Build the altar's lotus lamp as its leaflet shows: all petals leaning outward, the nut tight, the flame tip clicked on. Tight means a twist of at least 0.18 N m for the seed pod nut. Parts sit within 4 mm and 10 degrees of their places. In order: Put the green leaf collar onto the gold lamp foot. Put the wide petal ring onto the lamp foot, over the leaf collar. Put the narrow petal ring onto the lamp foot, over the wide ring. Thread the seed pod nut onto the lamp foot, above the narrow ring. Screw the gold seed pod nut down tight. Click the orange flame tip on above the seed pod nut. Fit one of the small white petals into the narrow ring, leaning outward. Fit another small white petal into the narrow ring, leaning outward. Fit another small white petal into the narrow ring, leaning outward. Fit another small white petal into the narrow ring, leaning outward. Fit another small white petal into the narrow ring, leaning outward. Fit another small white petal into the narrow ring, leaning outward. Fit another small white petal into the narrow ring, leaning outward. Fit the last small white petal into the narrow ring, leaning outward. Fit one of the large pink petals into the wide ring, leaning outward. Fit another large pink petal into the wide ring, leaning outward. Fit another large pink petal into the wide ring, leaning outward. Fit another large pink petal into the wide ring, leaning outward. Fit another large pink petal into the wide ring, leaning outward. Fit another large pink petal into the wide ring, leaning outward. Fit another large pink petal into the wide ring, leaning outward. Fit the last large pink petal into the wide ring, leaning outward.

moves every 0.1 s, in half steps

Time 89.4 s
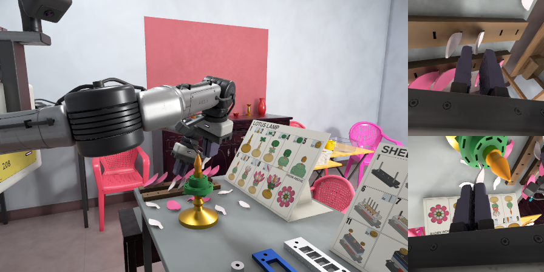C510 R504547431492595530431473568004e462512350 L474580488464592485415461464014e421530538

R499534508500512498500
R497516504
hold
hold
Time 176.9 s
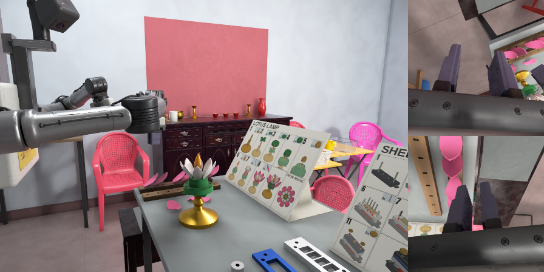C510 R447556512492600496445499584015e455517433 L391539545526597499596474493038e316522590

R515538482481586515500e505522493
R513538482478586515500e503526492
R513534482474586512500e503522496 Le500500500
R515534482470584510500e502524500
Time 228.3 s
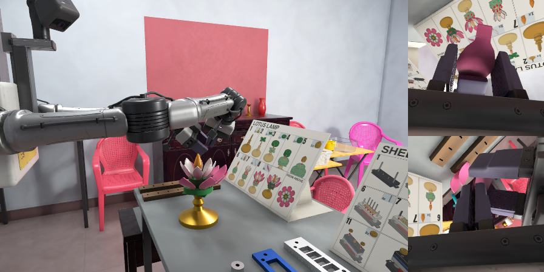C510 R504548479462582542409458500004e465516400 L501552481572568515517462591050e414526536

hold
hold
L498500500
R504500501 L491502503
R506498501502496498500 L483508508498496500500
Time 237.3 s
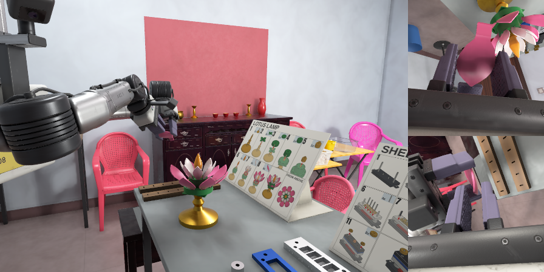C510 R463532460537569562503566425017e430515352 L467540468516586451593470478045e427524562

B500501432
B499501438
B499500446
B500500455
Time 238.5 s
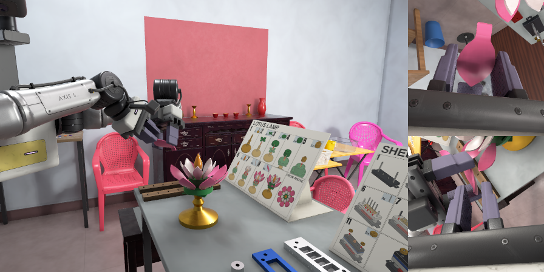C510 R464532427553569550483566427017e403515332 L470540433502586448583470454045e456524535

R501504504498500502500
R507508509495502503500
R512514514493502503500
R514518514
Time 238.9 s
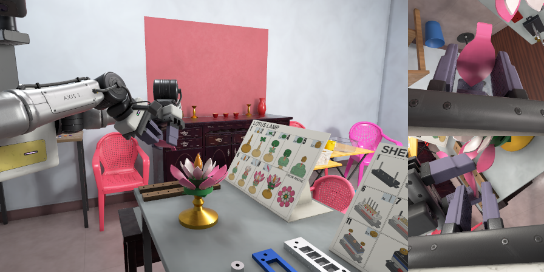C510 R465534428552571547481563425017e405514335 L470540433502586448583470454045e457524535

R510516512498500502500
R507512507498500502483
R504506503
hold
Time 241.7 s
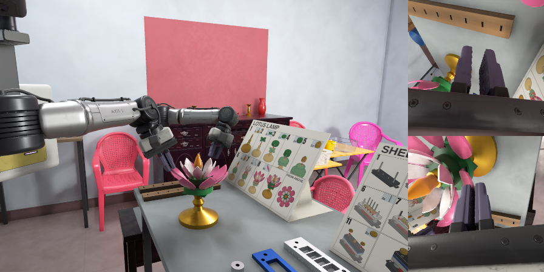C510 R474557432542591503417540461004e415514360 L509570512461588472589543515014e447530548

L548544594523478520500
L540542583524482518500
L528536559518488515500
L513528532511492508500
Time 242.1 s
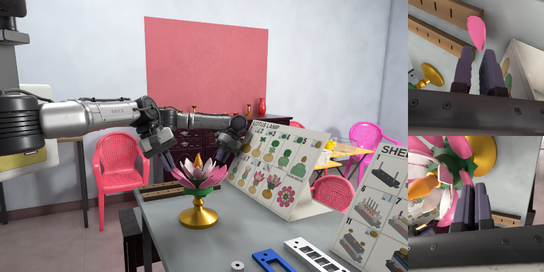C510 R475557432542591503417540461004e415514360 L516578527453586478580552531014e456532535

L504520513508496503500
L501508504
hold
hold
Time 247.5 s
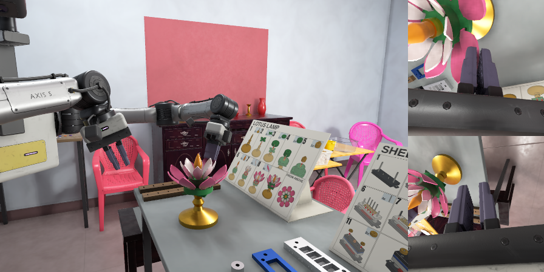C510 R451544397533594510413535466012e396511322 L503557458473591468531540586004e459526530

hold
hold
hold
L499504504
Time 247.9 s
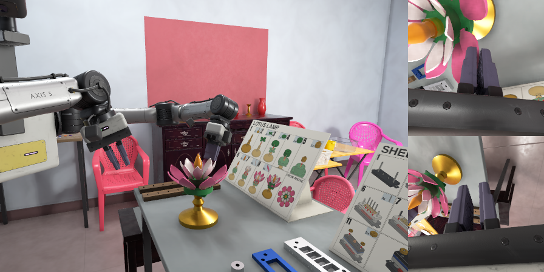C510 R451544397533594510413535466012e396511322 L504557457473591468531540586004e459526530

L499508504
L500510502
L500508498
L503506496
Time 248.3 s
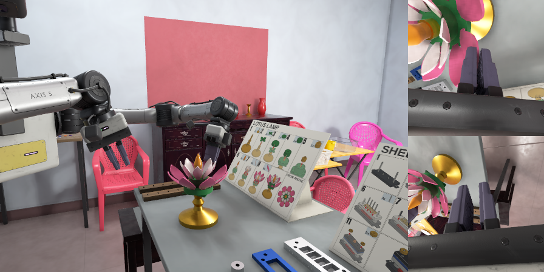C510 R451544397533594510413535466012e396511322 L504558458473591468531540586004e459527530

L505506497
L502506498498500498500
L500504502499500496500
L500502502
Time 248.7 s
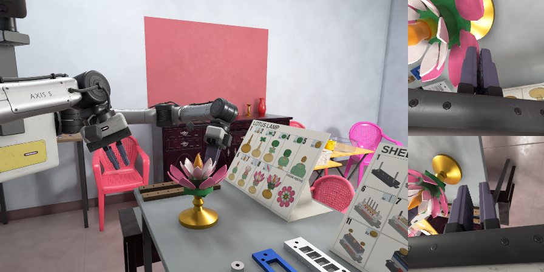C510 R451544397533594510413535466012e396511322 L504560457474591467532540586004e459527530

hold
hold
L495504503496500489500
L491508505491500478500
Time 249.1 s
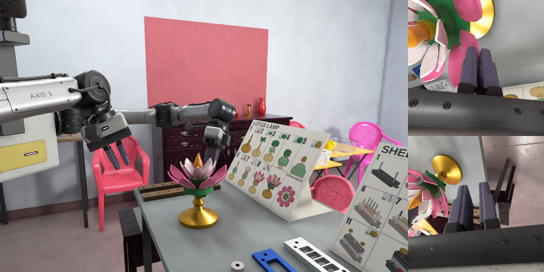C510 R451543397533594510413535466012e396511322 L503560458479591465534540585004e458528532

L491510505492500483500
L495508503497500491510
L500504502500500498508
hold
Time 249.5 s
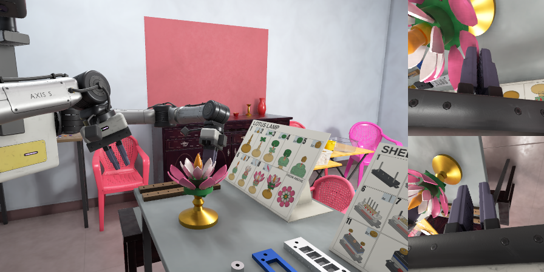C510 R451544397533594510413535466012e396511322 L502562458485591462536541584004e455528536

hold
L500500500
hold
L500498500
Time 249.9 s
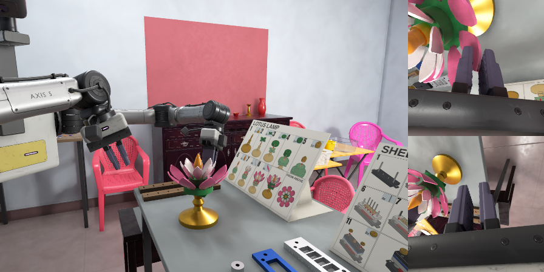C510 R451544397533594510413535466012e396511322 L502562458484592463536540584012e456528536

L501490504
L503480509
L499462518500500498500
L492448527503500496540e489474521
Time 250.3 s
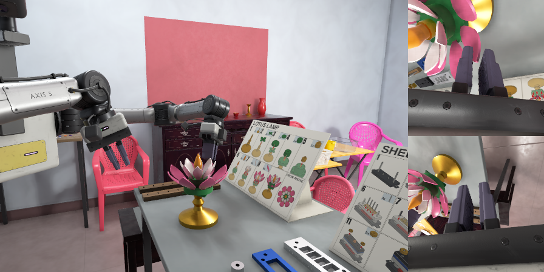C510 R451544397533594510413535466012e396511322 L502556461485592463537540584012e455527537

L474434541505498493540
L456426550508496489540
L447424557508494485540
L445426554508496485540
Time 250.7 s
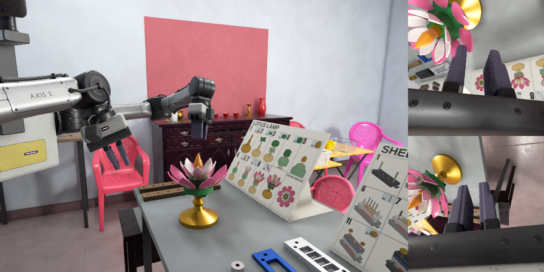C510 R451544397533594510413535466012e396511322 L493540472495595468537531587030e448521547

L455444542508496489540
L471462528505498493536
L486482514
L495494503
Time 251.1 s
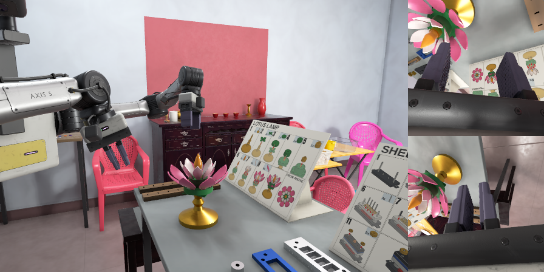C510 R451544397533594510413535466012e396511322 L487533477500596471538527589066e443519552

L500500500500500500500
hold
R500500500500500500540
R500500500500500500540
R500500500500500500540
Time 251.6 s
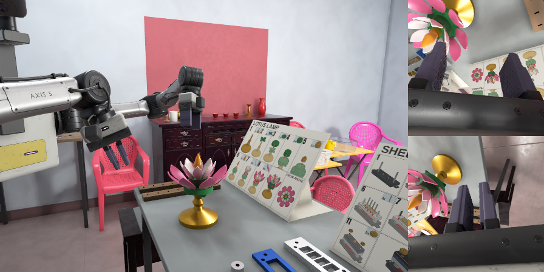C510 R451544397533594510413535466014e396511322 L487533477501596471538527589071e443519552

R500500500500500500540
R500500500500500500540
R500500500500500500538
hold
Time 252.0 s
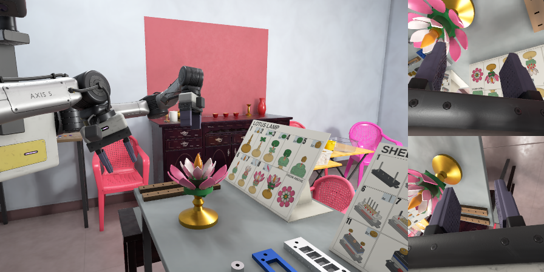C510 R451544397533594510413535466050e396511322 L487533477500596471538527589071e443519552

hold
hold
hold
hold
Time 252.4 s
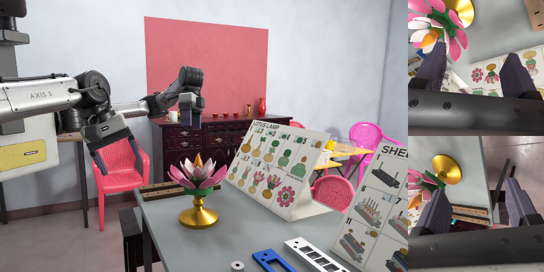C510 R451544397533594510413535466070e396511322 L487533477500596471538527589071e443519552

hold
hold
hold
hold
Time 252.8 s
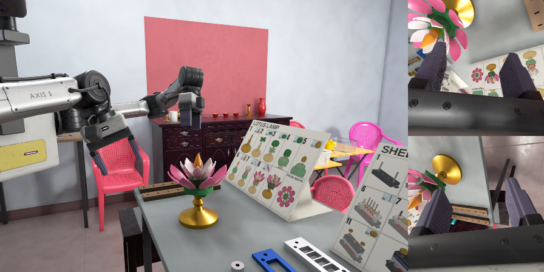C510 R451544397533594510413535466070e396511322 L487533477500596471538527589071e443519552

hold
hold
hold
hold
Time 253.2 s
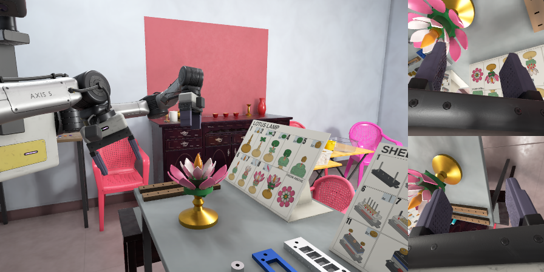C510 R451544397533594510413535466070e396511322 L487533477500596471538527589071e443519552

done
